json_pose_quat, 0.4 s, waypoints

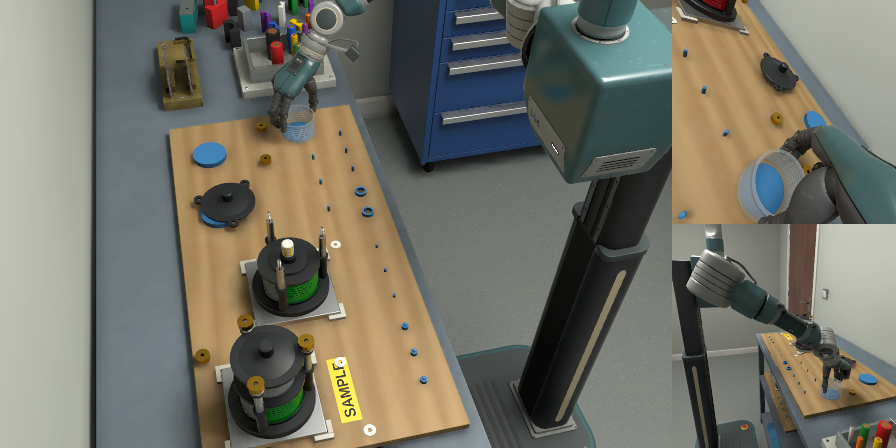R 425 -460 64, 1 -1 -100, 87 49 0, 75, tips 15 2 125, 24 93 126, 6 92 125, -10 41 64, -21 39 58. Base. Camera 627 813 1088, -15 -67 -73, -97 22 0
{"arm": {"position": [0.425, -0.460, 0.064], "rotation": [0.005, 0.507, 0.862, -0.002], "gripper": 0.075, "thumb": [0.015, 0.002, 0.125], "index": [0.024, 0.093, 0.126], "middle": [0.006, 0.092, 0.125], "ring": [-0.010, 0.041, 0.064], "little": [-0.021, 0.039, 0.058]}, "base": [0.000, 0.000, 0.000]}

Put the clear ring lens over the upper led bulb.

{"arm": {"position": [0.426, -0.457, 0.080], "gripper": 0.059, "thumb": [0.015, 0.017, 0.125], "index": [0.024, 0.086, 0.126], "middle": [0.006, 0.083, 0.124], "ring": [-0.010, 0.040, 0.060], "little": [-0.020, 0.039, 0.055]}}
